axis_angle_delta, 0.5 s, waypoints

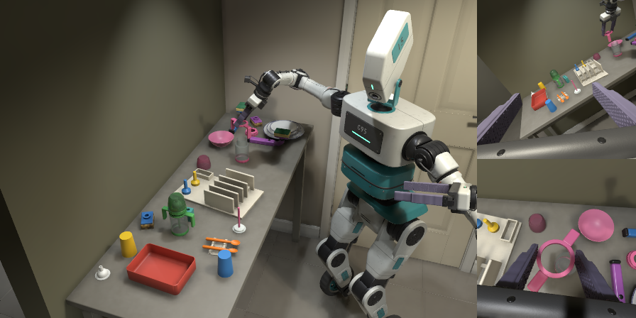R 409 -497 229, 39 -39 -83, -77 -64 -6, 67. L 344 395 393, 56 -80 -20, -81 -48 -34, 128. Base. Camera 1185 1058 1119, -37 -76 -53, -89 45 -2

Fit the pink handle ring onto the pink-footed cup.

right position: -2.2 -2.7 -3.4; rotation: -0.61 0.39 0.69 4.8; gripper: 6.2
left position: -0.1 0.1 0.0
base: 0.0 0.0 0.0
